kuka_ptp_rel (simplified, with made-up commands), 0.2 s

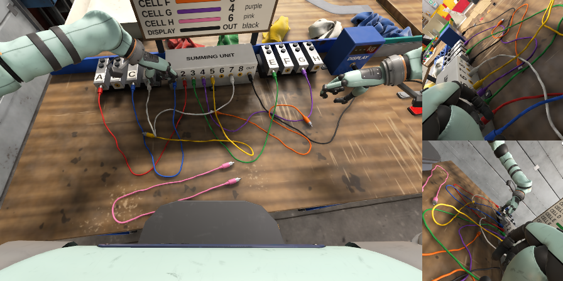R joints 39 87 -41 97 163 -73 -61, 432 -317 144, 4 29 -96, 14 95 29, 14, tips 14 21 91, 14 58 92, 5 36 62. L joints 72 57 -68 86 125 -62 -26, 538 150 92, -1 0 -100, -24 97 0, 13, tips 14 -21 90, 15 -58 92, 6 -36 63. Torso joints 270. Base. Head 0 57. Camera 114 -2 527, 45 0 -89, 0 -100 0

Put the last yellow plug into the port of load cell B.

R: PTP_REL {A1 -0.87, A2 0.31, A3 0.31, A4 -0.75, A5 1.21, A6 -0.71, A7 -1.22}
R: GRIP(13.8)
L: PTP_REL {A1 0.66, A2 -0.34, A3 -0.48, A4 0.60, A5 -0.89, A6 0.26, A7 1.34}
L: GRIP(13.4)
SET_base({forward -0.2, left 44.3, turn_left 4.19})
